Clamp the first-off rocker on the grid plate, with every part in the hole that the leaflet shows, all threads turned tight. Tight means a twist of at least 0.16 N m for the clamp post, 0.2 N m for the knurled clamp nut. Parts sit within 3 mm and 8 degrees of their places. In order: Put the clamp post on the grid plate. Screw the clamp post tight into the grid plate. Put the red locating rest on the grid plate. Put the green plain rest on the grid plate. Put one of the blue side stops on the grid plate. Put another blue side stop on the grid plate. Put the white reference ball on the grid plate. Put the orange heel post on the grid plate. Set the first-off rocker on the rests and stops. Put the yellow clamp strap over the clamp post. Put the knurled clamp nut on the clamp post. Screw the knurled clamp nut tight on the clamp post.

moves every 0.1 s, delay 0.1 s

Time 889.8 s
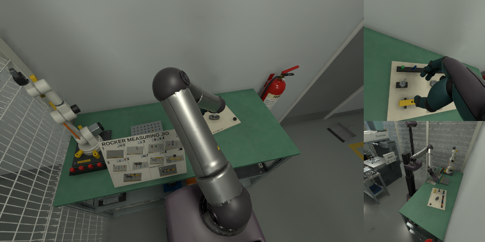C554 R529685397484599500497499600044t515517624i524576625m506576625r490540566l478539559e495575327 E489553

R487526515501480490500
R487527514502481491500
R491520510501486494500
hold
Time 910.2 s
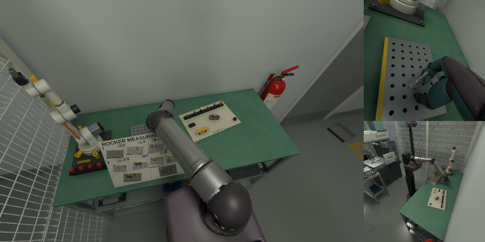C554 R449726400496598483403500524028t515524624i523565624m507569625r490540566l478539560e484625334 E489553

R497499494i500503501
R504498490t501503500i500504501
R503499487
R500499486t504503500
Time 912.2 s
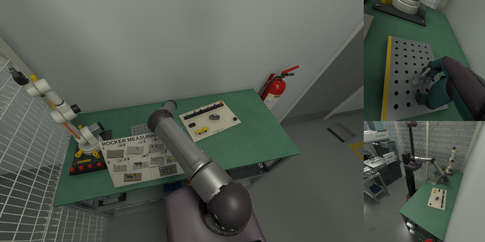C554 R456725399495598483403500524031t515525624i525577626m506566624r490540566l478539560e484622334 E489553

R489500502i499489498
R486500500i499489498
Ri499493498
Ri500499500
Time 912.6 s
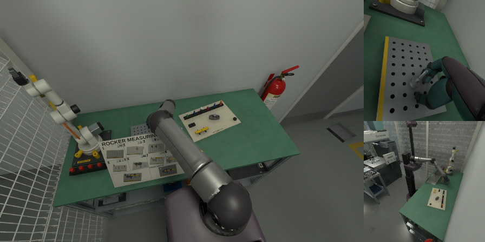C554 R452725400496598483403500524027t515525624i523565624m506569625r490540566l478539560e484624334 E489553

Ri500503501
Ri500504501
R499499500i500503501
R490499500501500500500
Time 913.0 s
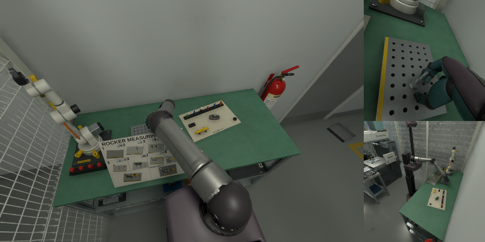C554 R452726400496598483403500524029t515525624i523568625m506569625r490540566l478539560e484624334 E489553

R482499500
R486499497
R497499494
R503498490
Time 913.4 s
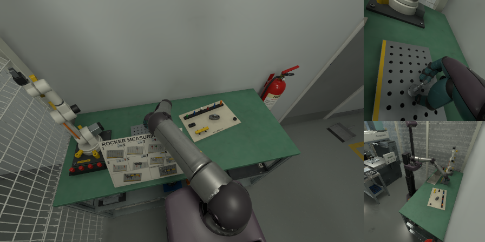C554 R448726400496599484403500524032t513522624i523569626m506569625r490540566l478539560e482625333 E489553

R503499486t502504500
R500499485t504503500
R495499485t506503500
R490499490t507505500
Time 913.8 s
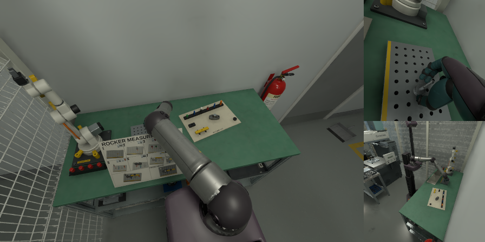C554 R448726396496599484403500524033t512520625i523569626m506569625r490540566l478539560e480621331 E489553

R491499492
R509499488t504509499
R528498483
R528499488t500506499
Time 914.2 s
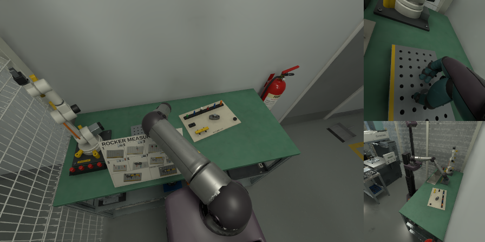C554 R450726392496599484403500524027t518527624i523569626m506569625r490540566l478539560e478619329 E489553

R514498499t498499500
R503499508t497497500m500498499
R502500513m500496499
R504500515m500495499
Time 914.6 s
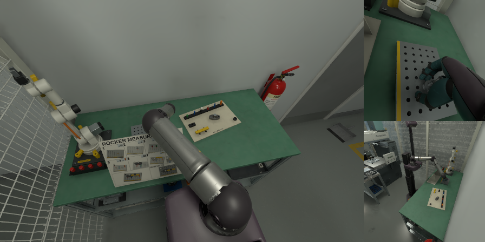C554 R453725393496599484403500524030t516525624i523569626m507572626r490540566l478539560e480619331 E489553

R506499515t499499500
R507499514m499495498
R509499513m499495498
R512499510
